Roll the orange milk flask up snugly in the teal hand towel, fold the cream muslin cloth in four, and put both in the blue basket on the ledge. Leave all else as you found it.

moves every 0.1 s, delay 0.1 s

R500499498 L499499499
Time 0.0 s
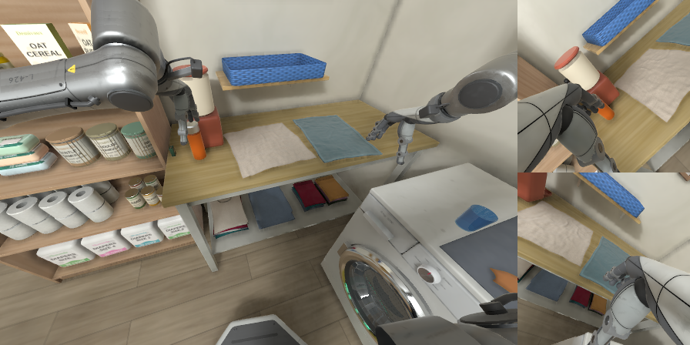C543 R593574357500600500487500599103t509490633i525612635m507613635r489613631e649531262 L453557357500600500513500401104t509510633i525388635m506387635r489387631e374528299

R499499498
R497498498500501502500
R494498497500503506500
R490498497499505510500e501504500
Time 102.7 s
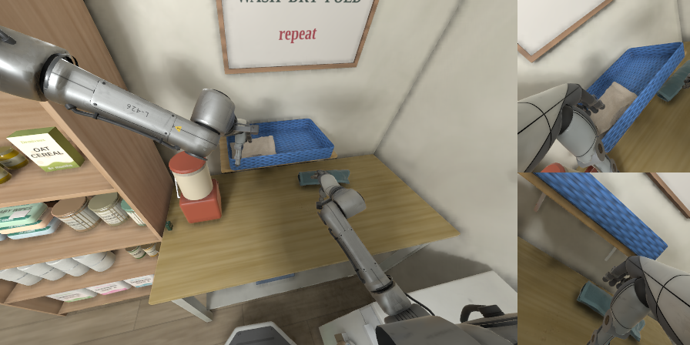C543 R566648381497591542494458590102t509492634i525611635m507611635r488611632e594640257 L487586371506599510483511402104t509510633i525390636m507387636r489387631e404503309

R506502504
R514506510
R524510516
R530512519
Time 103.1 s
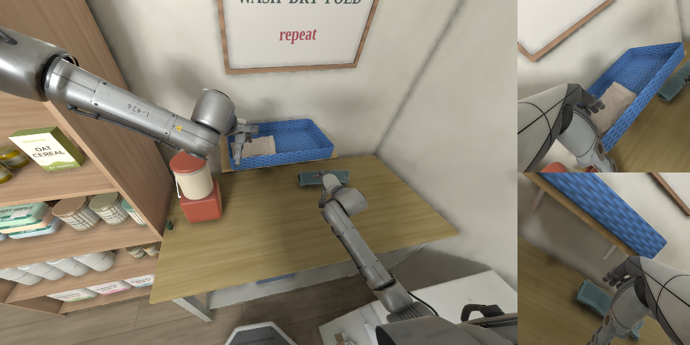C543 R571651384497591542494458591102t509492634i525611635m507611635r488611632e597638258 L487587371506599510483511402104t509510633i525390636m507387636r489387631e404503308

R536514521
R539515523
R540516526
R537515529
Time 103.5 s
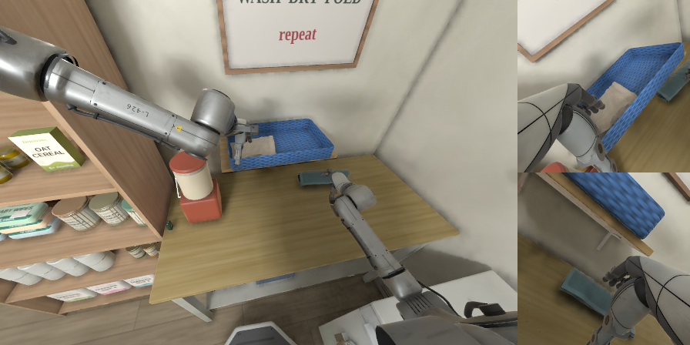C543 R587658395497591542494458591102t509492634i525611635m507611635r488611632e604633265 L487587371506599510483511402104t509510633i525390636m507387636r489387631e404503309

R525510533
R512504536
R503500531
R498499522
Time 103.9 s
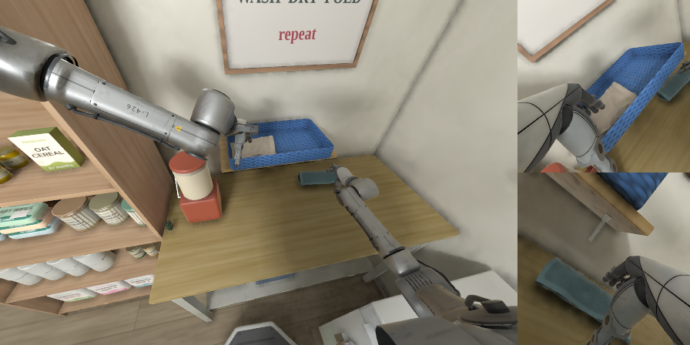C543 R595662409497591542494458591102t509492634i525611635m507611635r488611632e605628277 L487587371506599510483511402104t509510633i525390636m507387636r489387631e403503308

R497498511
hold
hold
hold
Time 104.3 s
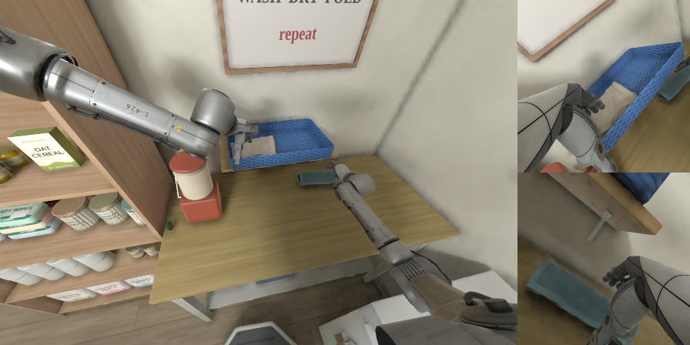C543 R594661412497591542494458591102t509492634i525611635m507611635r488611632e604627280 L487587371506599510483511402104t509510633i525390636m507387636r489387631e403503308

R498503507
R498507516
R497511523
R498514525500501500500
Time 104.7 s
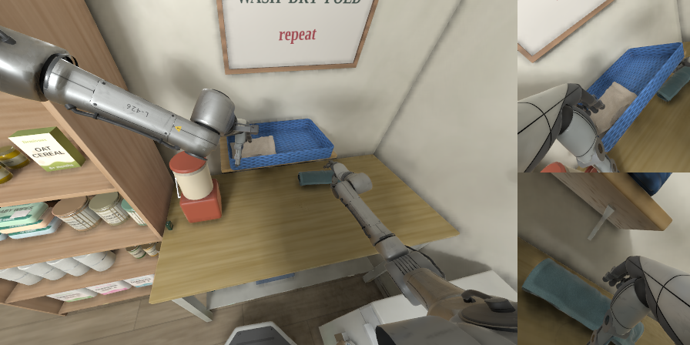C543 R594665418497591542494458591102t509492634i525611635m507611635r488611632e600626286 L487587371506599510483511402104t509510633i525390636m507387636r489387631e403503308

R498518524
R498521520
R498520514
R498517508
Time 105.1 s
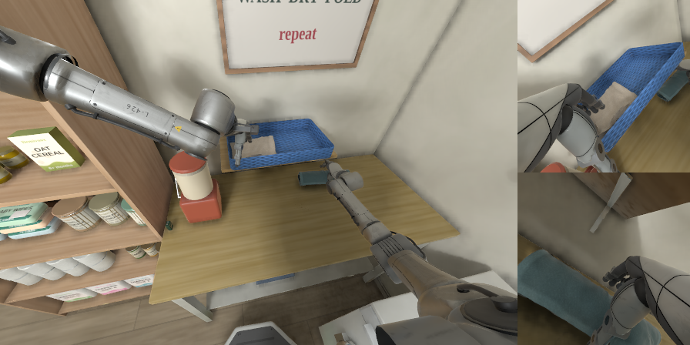C543 R594674427497591542494458591102t509492634i525611635m507611635r488611632e593623297 L487587371506599510483511402104t509510633i525390636m507387636r489387631e404503308

R498513505
R499510504
R499505502
hold
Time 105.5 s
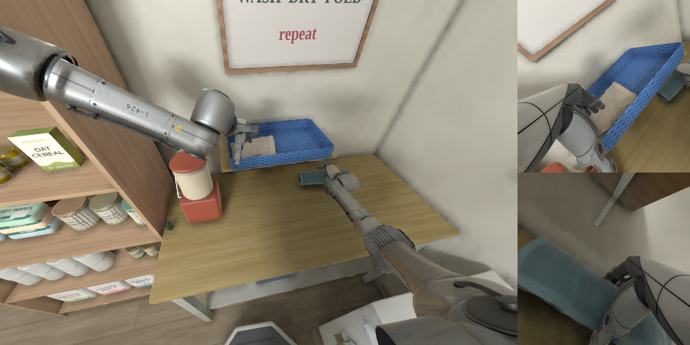C543 R594678429497591542494458591103t509491633i525611635m507611635r488611632e590621301 L487587371506599510483511402104t509510633i525390636m507387636r489387631e404503308

hold
Rt500502500i500499500m500498500r500499500
Rt501505500i500495500m500494500r500496500
Rt501508500i500492500m500491500r500492500
Rt502511500i500490500m500490500r500490500
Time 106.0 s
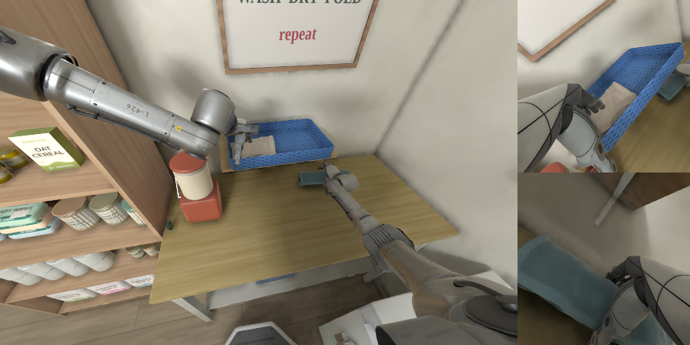C543 R594679429497591542494458591093t510496634i524605636m507605635r489607632e590621301 L487587371506599510483511402104t509510633i525390636m507387636r489387631e404503308

Rt502511500i500490500m500489500r500489500
Rt502511500i500490500m500489500r500489500
Rt502511500i500489500m500489500r500489500
Rt502511500i500489500m500489500r500489500
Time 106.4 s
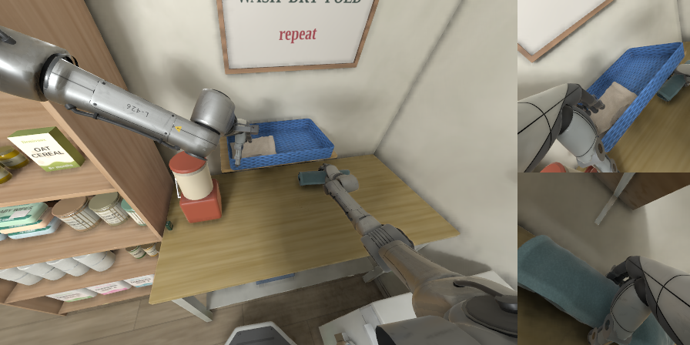C543 R593679429497591542495458591067t512509634i524592636m507592635r489594632e590621301 L487587371506599510483511402104t509510633i525390636m507387636r489387631e404503308

Rt500501500i500499500m499500500r500494500
Rt501516499i500493499m500496499r500495500
Rt502532495i499485498m500492498r500495500
Rt504543490i499478497m500487498
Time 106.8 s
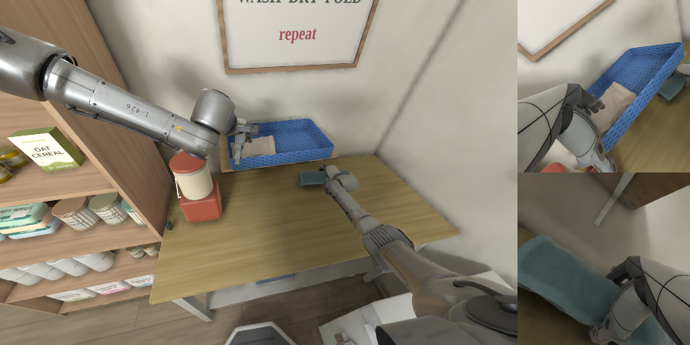C543 R593679429497591542494458591058t512513634i525587635m507588635r489590632e590621301 L487587371506599510483511402104t509510633i525390636m507387636r489387631e403502308

Rt504542490i499478497m500487498r500494499
Rt504542489i499478496m500486498
Rt504543489i499477496
Rt504543489m499486498
Rt504541490i498478496
R499496499t503537492i498481497m499487498r500495500
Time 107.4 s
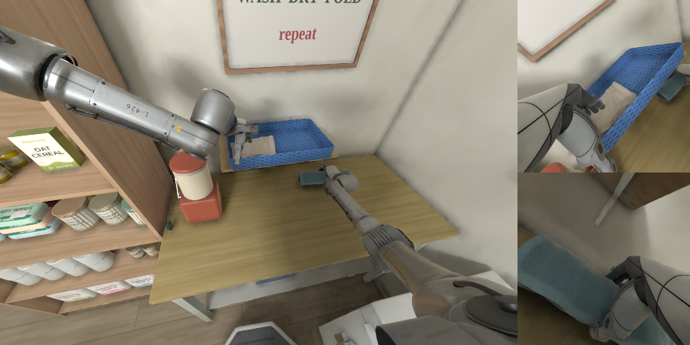C543 R593679429497591542495458591058t512513634i525587635m507588635r489589631e590621301 L487587371506599510483511402104t509510633i525390636m507387636r489387631e403503308

R499488498499500500500t503535493i499482497m500488498
R500478495t503533493i499483497r500496500
R503469482498499499500t503532494i499483498m500489498
R506466467496498499500t503532494i499484498
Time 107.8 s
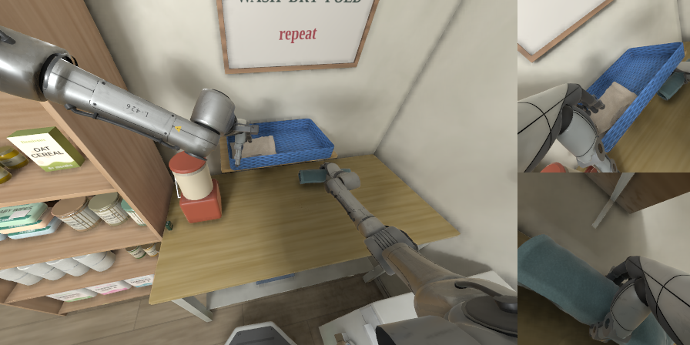C544 R594672426498592540494460591058t512512634i525587635m507588635r489589632e595622296 L487587371506599510483510402104t509510633i525390636m507387636r489387631e404502307

R508465455496498499500t503531494
R508466451496498500500t503531494
R508468449495498500500t503531494
R508468450495498500500t503532494
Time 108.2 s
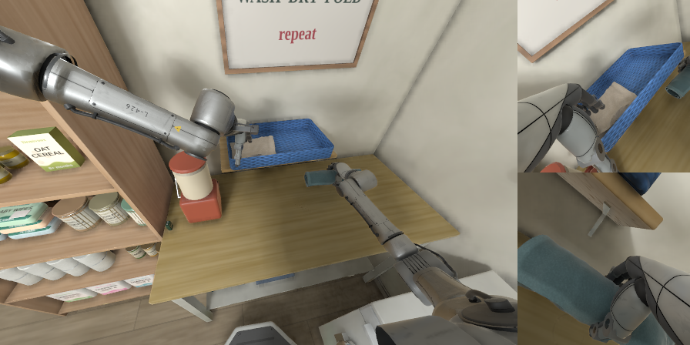C543 R598659408498594535492465593058t512512634i525587635m507588635r489589632e610623279 L487587371506599510483511402104t509510633i525390636m507387636r489387631e403503308

R508467451495498500500t503534493i499483497m500488498
R506466452495498500500t503534493
R500459458494498499500t503534493
R492453466494497500500t503533494i499483498e529473491
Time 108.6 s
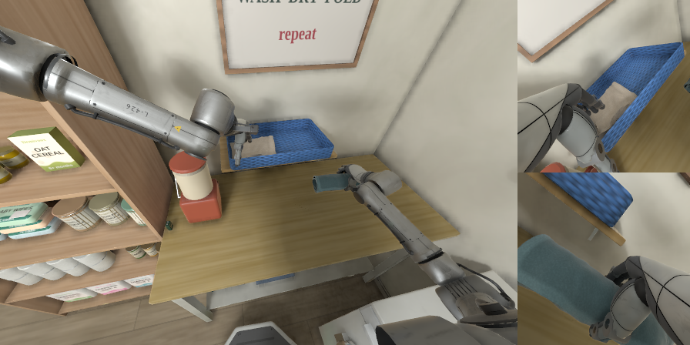C543 R600645389498596529490471595058t512512634i525586635m507587635r489589632e624617265 L487587371506599510483511402104t509510633i525390636m507387636r489387631e403503308

R483448480494497500500t503533494e522472507
R475447492494498500500t503533494e514474522
R471446500495498499500t503533494e507475533
R470447503495498499500t503534493e503475538
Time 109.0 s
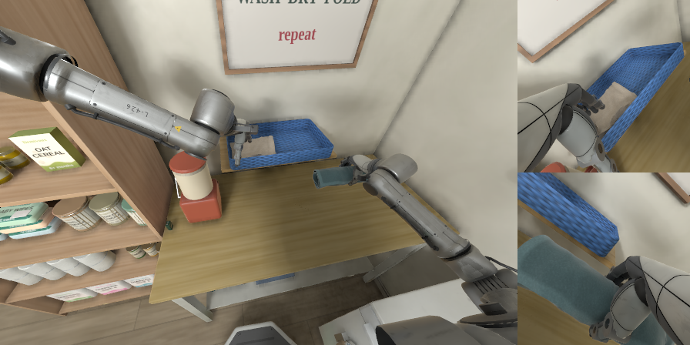C543 R591624384498598522487478597058t512512634i525586635m507587635r489589632e630607271 L486587371506599510483511402104t509510633i525390636m507387636r489387631e403503308

R470447503495498500500t503534493e500474540
R470446503495498500500t503534493
R471449502496498499500t503534493
R473452502496498499500t503535493
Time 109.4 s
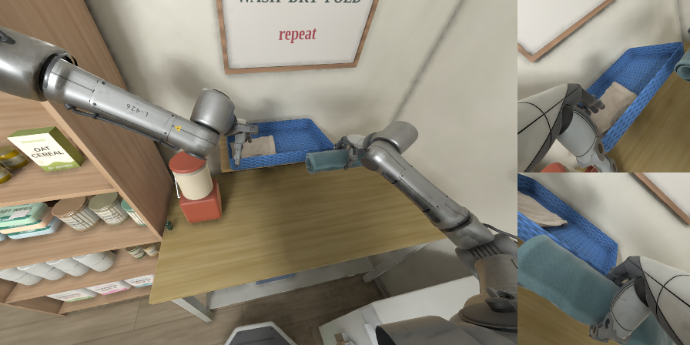C543 R578601385498599515484485597058t512512634i525586635m507587635r489589632e630596287 L487587371505599510483511402104t509510633i525390636m507387636r489387631e403502308

R479462501497499500500t503534493
R485472501498499500500t503534493
R492485500t503534493
R497493499t503534493
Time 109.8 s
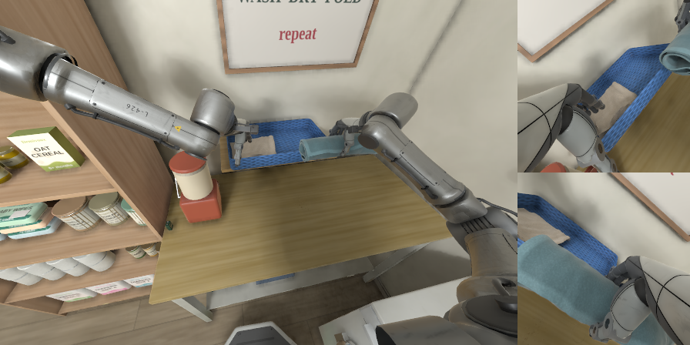C543 R573592386499599513483487598058t512512634i525586635m507587635r489589632e628590296 L487587371506599510483511402104t509510633i525390636m507387636r489387631e404502308

Rt503534493
Rt503534493
Rt503534493
Rt503534493
R497498499t503534493
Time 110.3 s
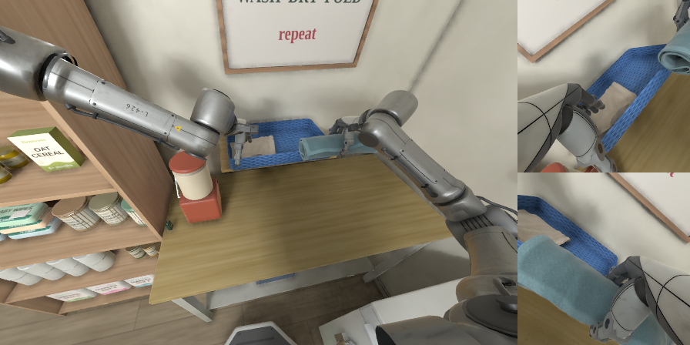C543 R573592386498599513483487598058t512512634i525586635m507587635r489589632e627590296 L487587371506599510483511402104t509510633i525390636m507387636r489387631e403502308

R492497503499500500500t503534493
R485497509t503534493
R476496517t503534493
R468496523t503534493
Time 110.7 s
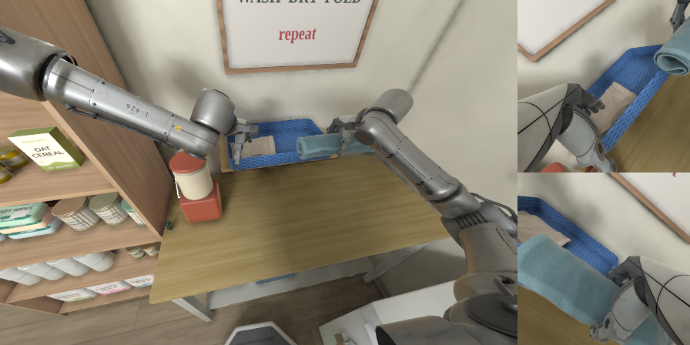C543 R568592391498599512483488598058t512512634i525586635m507587635r489589632e623590302 L487587371505599510483511402104t509510633i525390636m507387636r489387631e403503308

R462495528t503534493
R458495530499499500500t503534493
R457495530t503534493
R458496530t503534493
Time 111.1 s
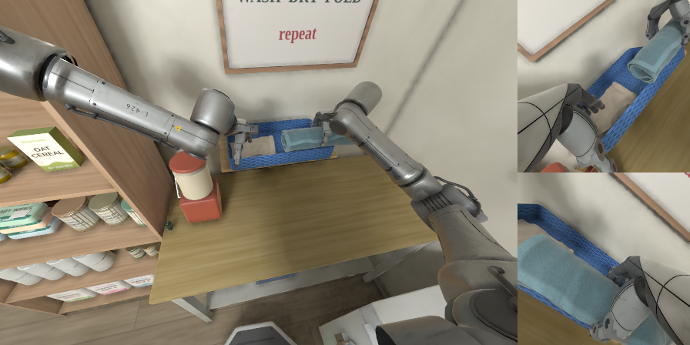C543 R554591402498599510482490598058t512512634i525586635m507587635r489589632e609588316 L487587371506599510483511402104t509510633i525390636m507387636r489387631e403502308

R459500529500500500500t503534493
R462507527t503534493
R471522520t503534493
R483535511t503534493
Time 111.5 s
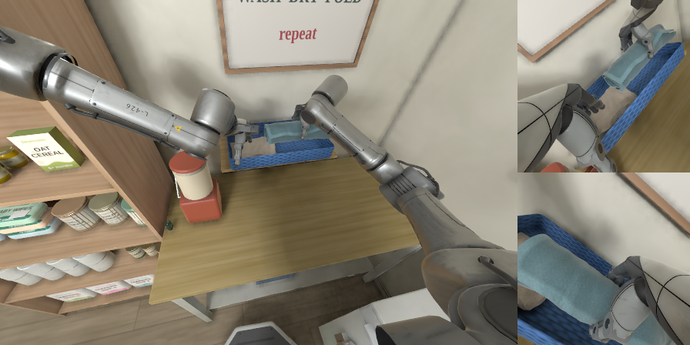C543 R538594414498600509482491598058t512512634i525586635m507587635r489589632e594587325 L487587371506599510483511402104t509510633i525390636m507387636r489387631e404502308

R493538503t503534493
R499531499t503534493
R500521498t503534493
R500514498t503534493
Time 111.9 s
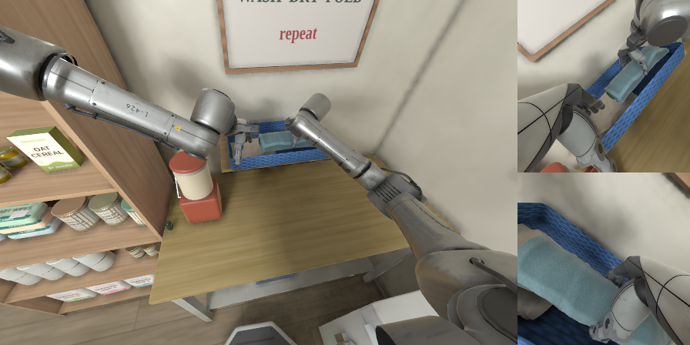C543 R535608416498600510482490598058t512512634i525586635m507587635r489589632e593594322 L487587371506599510483511402104t509510633i525390636m507387636r489387631e404502308

R499510498t503534493
R499508498t503534493
R499504498t503534493
Rt503534493
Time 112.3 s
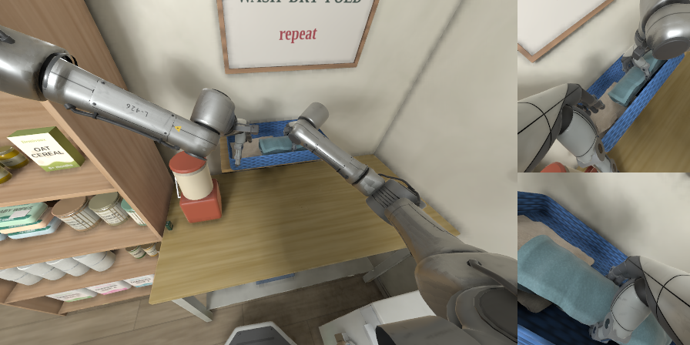C543 R535613416498599510482490598058t512512634i525586635m507587635r489589632e593596321 L487587371506599510483511402104t509510633i525390636m507387636r489387631e404502308

Rt503534493
Rt503533493
R499501499t503533494m499489498
Rt502524497i499490499m499493499r500499500
Rt500506500i499501500m500502500r500504500
Rt499494500i500509500m500508500r500507500
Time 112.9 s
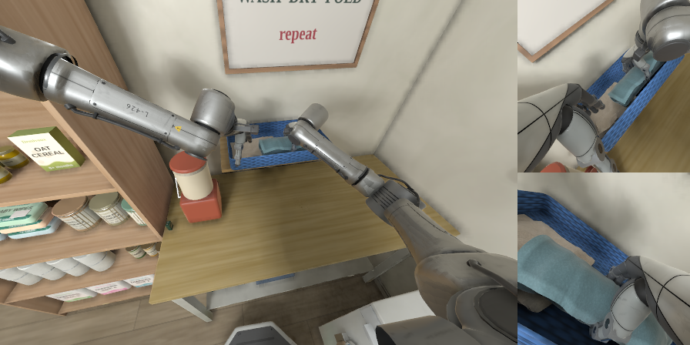C543 R535613417498599510482490598059t512512634i525587635m507588635r489590632e593596321 L487587371506599510483511402104t509510633i525390636m507387636r489387631e404502308

Rt499492500i500510500m500509500r500507500
Rt499492500i500509500m500508500
Ri500504500m500503500
Rt500499500i500500499
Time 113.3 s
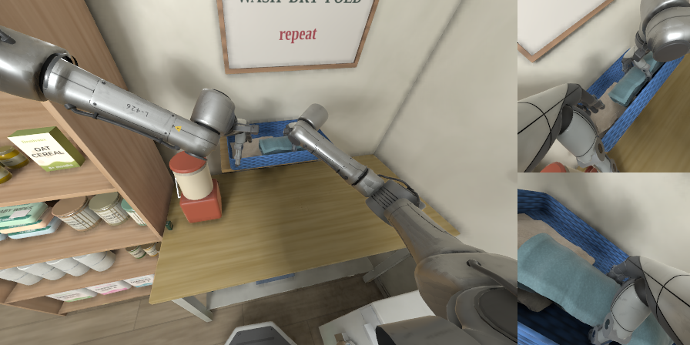C543 R535614416498600510482490598077t511505634i525598636m507598635r488597632e593596321 L487587371506599510483511402104t509510633i525390636m507387636r489387631e404502308

R500497498t500501500i500498500m500499500
R500490498i500499500
R500481497t500498500i500502501m500502500r500502500
R499469497t499495500i500506500m500506500r500506500
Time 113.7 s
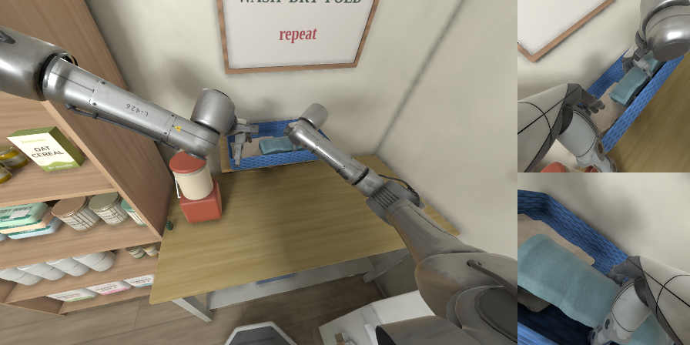C543 R535611416498600510482490598076t511505634i525597635m507597635r488598632e593595321 L487587371506599510483511402104t509510633i525390636m507387636r489387631e404502308

R499460496t499491500i500509500m500509500r500509500
R500453494t498490500i500508500m500511500r500511500
R501452488t498490499i500510499m500510500r500510499e503475510
R504463474
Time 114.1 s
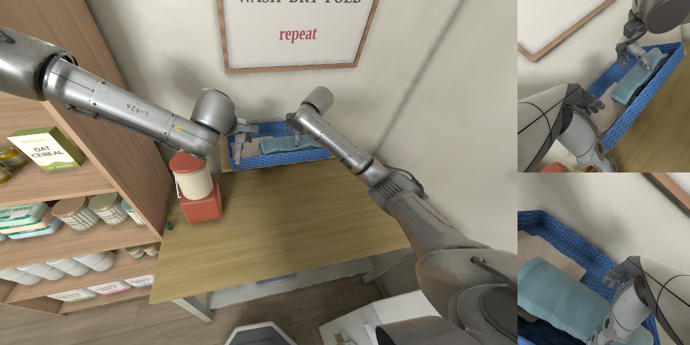C543 R536595415498599510482490598097t509494634i525607636m507608636r488608632e594586325 L487587371506599510483511402104t509510633i525390636m507387636r489387631e404502308

R508476459
R509487450r500501500
R510492448
R509495448
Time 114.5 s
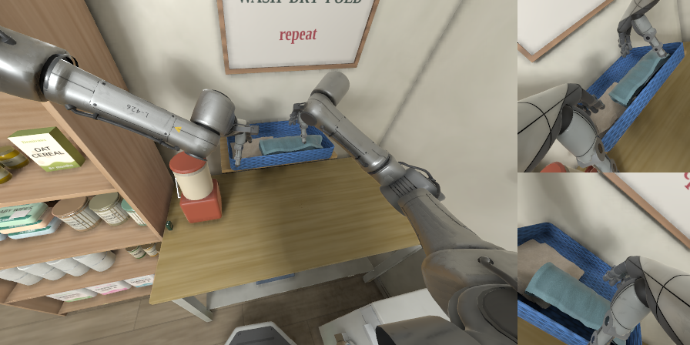C543 R539586398498599511482489598103t509490633i525612635m507612636r488613631e603588320 L487587371506599510483511402104t509510633i525390636m507387636r489387631e404503308

R508495448
R508495451e520500486
R507495456e527489486
R506496465e522487489
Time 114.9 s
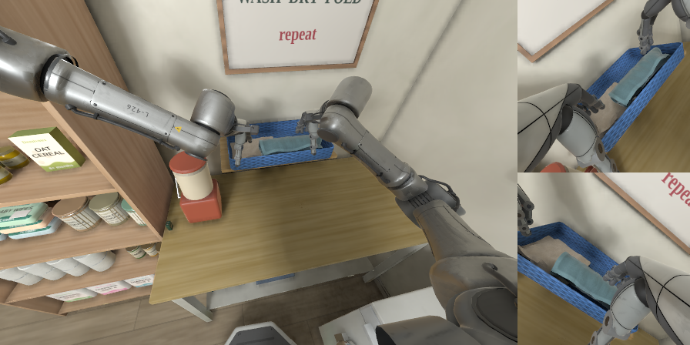C543 R543584376498599511482489598103t509490633i525612635m507612636r488613631e613588313 L487587371506599510483511402104t509510633i525390636m507387636r489387631e404503308

R504497475
R501499486
hold
hold
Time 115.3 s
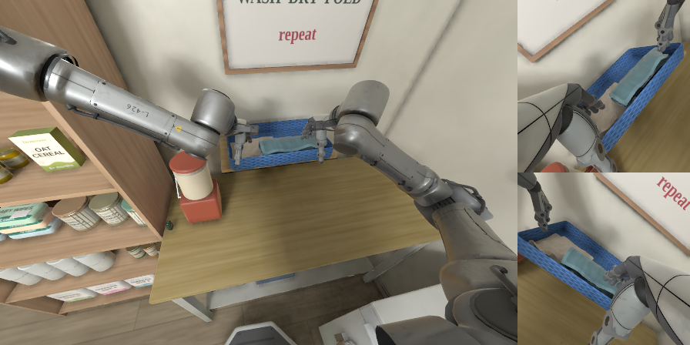C543 R544583370498599510482490598103t509490633i525612635m507612636r488613631e616587311 L487587371506599510483511402104t509510633i525390636m507387636r489387631e403503309

hold
hold
hold
hold
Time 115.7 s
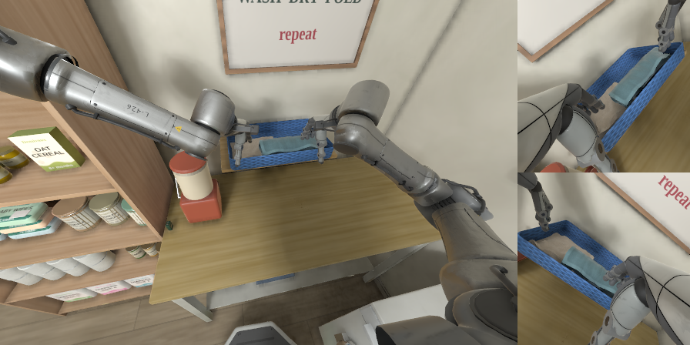C543 R544583370498600510482490598103t509490633i525612635m507612636r488613631e616587311 L487587371506599510483511402104t509510633i525390636m507387636r489387631e404503308

hold
hold
hold
hold
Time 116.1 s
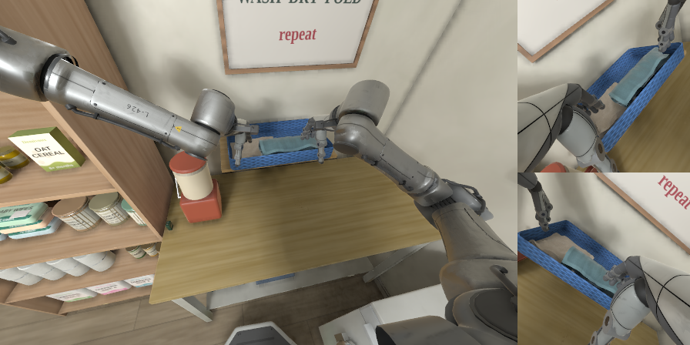C543 R544583370498600510482490598103t509490633i525612635m507612636r488613631e616587311 L487587371506599510483511402104t509510633i525390636m507387636r489387631e404503308

hold
hold
hold
hold
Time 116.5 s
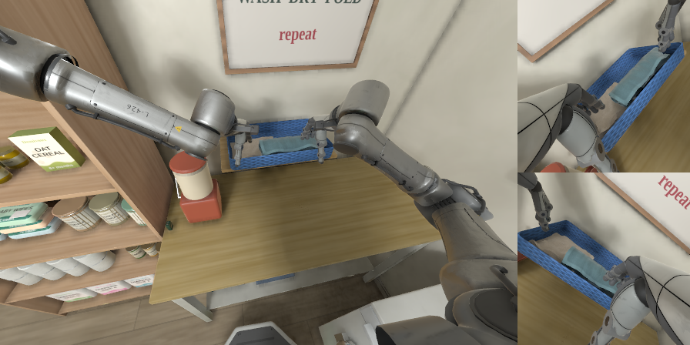C543 R544583370498600510482490598103t509490633i525612635m507612636r488613631e616587311 L487587371506599510483511402104t509510633i525390636m507387636r489387631e404503308

done
